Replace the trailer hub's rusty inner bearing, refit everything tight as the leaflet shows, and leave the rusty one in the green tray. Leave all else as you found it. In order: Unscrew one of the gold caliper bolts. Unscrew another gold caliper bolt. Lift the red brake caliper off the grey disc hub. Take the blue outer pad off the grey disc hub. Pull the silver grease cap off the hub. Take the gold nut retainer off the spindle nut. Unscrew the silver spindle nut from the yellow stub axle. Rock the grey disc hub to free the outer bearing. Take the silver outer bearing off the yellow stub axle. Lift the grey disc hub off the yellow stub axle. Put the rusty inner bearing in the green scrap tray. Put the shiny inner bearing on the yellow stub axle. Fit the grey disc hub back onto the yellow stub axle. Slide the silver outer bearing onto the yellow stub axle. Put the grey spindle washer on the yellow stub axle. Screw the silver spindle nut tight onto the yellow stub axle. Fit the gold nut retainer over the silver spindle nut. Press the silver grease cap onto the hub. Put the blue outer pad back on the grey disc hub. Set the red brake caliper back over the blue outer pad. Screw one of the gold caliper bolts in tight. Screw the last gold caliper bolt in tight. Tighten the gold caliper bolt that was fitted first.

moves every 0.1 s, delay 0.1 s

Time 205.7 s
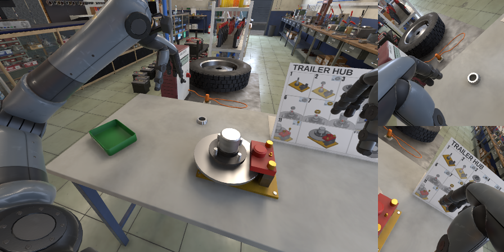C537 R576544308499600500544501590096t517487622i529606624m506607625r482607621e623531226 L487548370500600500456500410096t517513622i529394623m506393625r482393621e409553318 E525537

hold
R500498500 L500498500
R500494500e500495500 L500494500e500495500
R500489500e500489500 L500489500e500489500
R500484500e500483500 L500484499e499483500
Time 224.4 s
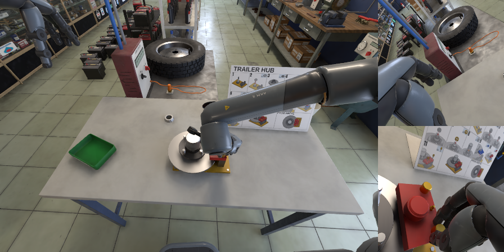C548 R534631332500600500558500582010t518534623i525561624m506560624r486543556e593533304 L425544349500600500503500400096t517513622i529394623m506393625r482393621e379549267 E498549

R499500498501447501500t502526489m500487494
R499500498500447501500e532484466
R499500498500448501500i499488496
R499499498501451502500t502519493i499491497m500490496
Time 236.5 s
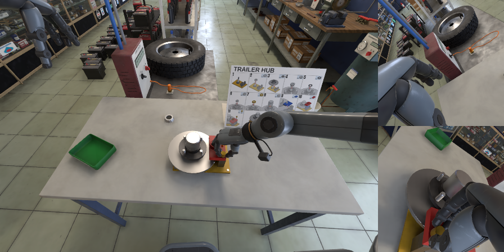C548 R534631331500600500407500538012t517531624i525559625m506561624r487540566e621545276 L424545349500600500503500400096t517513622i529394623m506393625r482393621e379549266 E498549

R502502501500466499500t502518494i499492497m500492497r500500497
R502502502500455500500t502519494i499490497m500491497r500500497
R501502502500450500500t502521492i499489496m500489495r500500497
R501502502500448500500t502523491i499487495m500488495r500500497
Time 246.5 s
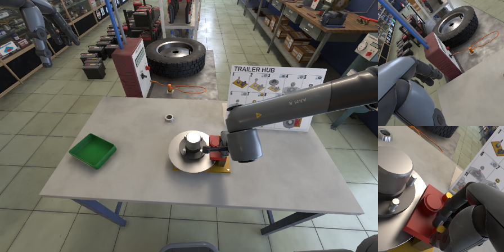C548 R535630332500600500496500600009t517534624i524558625m506561624r486543557e606528292 L425544349501600500503500400096t517513622i529394623m506393625r482393621e380549267 E498549

R504501499501455501500t500515495i499493497m500493497e515487475
R504501500501475501500t500501500i500499500m500499500e506493488
R503501501500490500500t500499500i500501500m500501500
R502501502t500498500m500501500 L500500500
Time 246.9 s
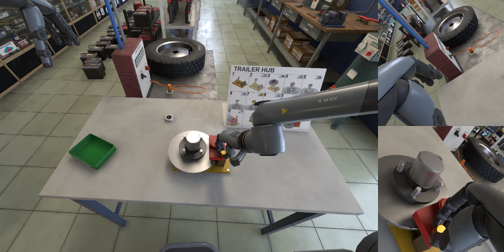C548 R535630332500600500453500589013t518532624i525560625m506562624r486543557e610524285 L425544349500600500503500400096t517513622i529394623m506393625r482393621e379549267 E498549

Rt500498500i500501500m500502500
Rt500498500i500501500m500503500
Rt499495499i501506499m500504500r500499503
Rt499496500i501506499r500499505
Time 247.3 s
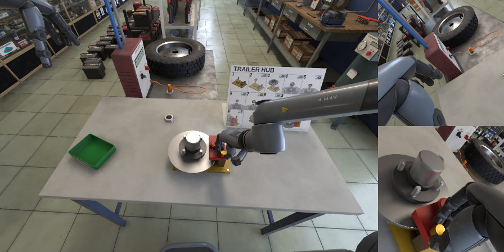C548 R535630332500600500453500588019t518529624i525563625m506565624r487542557e609524285 L425544349500600500503500400096t517513622i529394623m506393625r482393621e379549266 E498549

R500500499500514500500t499498500m500503500r500499505
R499499499499536499500i500501500r500499506
R499498500499550499500m500500501r500499505e480511528
R499497501500554499500m500499500
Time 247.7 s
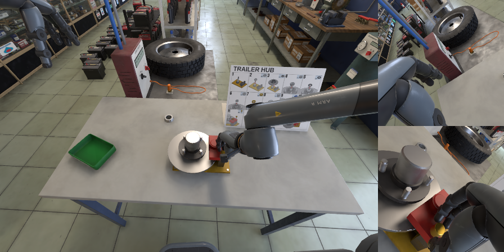C548 R535630332500600499497501600024t517526624i525567624m506568625r487541565e606528291 L424544349500600500503500400096t517513622i529394623m506393625r482393621e379549267 E498549

R498498502500554499500m500499500r500500502
R499499502500554498500
R500500501499554498500e465517529
R500500500499554499500
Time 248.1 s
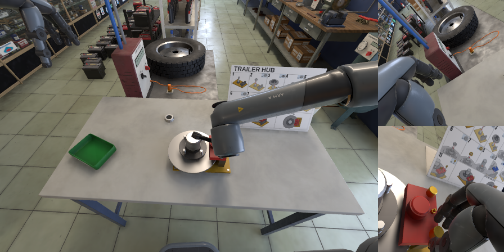C548 R535629332499600500571500571024t517526624i525567624m506567625r487541567e592534305 L425544349500600500503500400096t517513622i529394623m506393625r482393621e379549266 E498549

R499501500499554499500
R499501500499555499500
R500500500499554499500
R500500501499554499500
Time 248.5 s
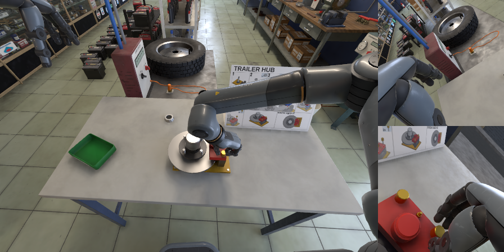C548 R535628332500600500600500496024t517526624i525567624m506567625r487541567e585543310 L425544349500600500503500400096t517513622i529394623m506393625r482393621e379549266 E498549

R501500501500554499500
R501500500500554499500e504515499
R501500500500553500500
R501500500500553500500
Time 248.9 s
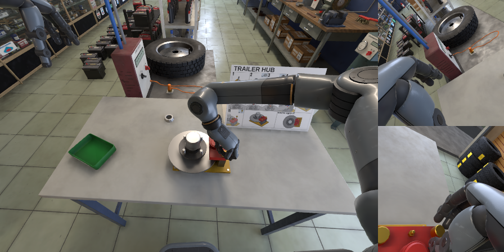C548 R534628332500600500565500424024t517526624i525567624m506567625r487541567e586551310 L425544349500600500503500400096t517513622i529394623m506393625r482393621e379549266 E498549

R502501499500553500500
R502500499500554501500
R501500499500554501500
R501500499500553500500
